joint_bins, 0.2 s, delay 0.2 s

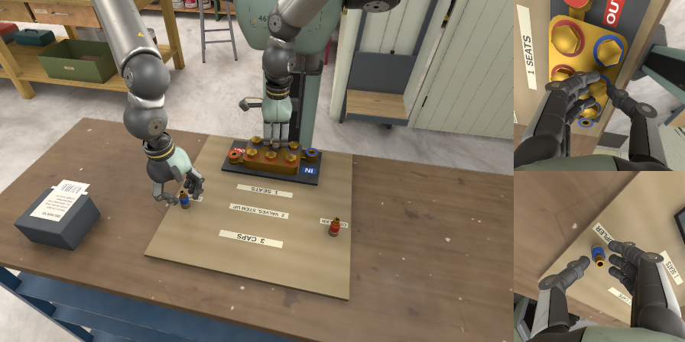R joints 107 21 -126 80 -62 27 8, 596 -160 61, -9 7 -99, -78 62 11, 29, tips 0 -24 145, 23 22 146, 0 22 147, -23 21 146. L joints 130 0 -132 128 -35 11 -141, 363 24 75, 1 -1 -100, -98 -20 0, 23, tips 0 19 145, 23 -8 144, 0 -22 147, -23 -12 145. Torso joints 741. Base. Camera 1013 140 618, -68 -18 -71, -24 97 -2

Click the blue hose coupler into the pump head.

128 128 128 128 128 128 128 33 128 130 129 128 127 128 128 126 128 128 126 128 127 128 128 127 128 128 127 47 128 134 130 128 127 128 128 121 130 128 127 128 128 128 128 128
